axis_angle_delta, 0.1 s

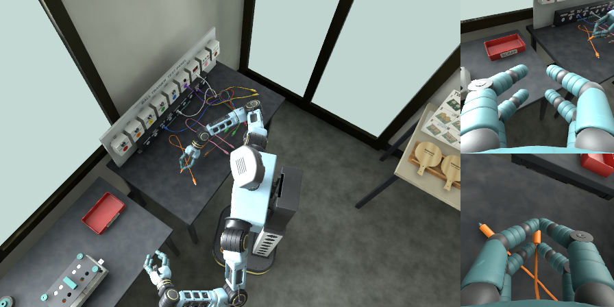R 438 -167 87, 35 70 -63, 93 -20 29, 0, tips 19 -3 130, 19 7 131, -19 6 131, -19 -10 132. L 402 358 255, 59 -69 -42, -76 -65 0, 22, tips 19 19 131, 19 -19 131, -19 -19 131, -19 19 131. Base. Camera 64 518 1731, 8 -45 -89, -98 -22 3

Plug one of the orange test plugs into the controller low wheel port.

right position: 0.4 -1.3 0.1; rotation: -0.32 -0.17 -0.93 12.9; thumb: 0.0 2.1 -1.3; index: 0.0 -3.2 -2.3; middle: 0.0 -3.1 -2.2; ring: 0.0 3.5 -2.3
left position: 0.0 0.0 0.0; gripper: 2.2; thumb: 0.0 0.0 0.0; index: 0.0 0.0 0.0; ring: 0.0 0.0 0.0
base: 0.0 0.0 0.0
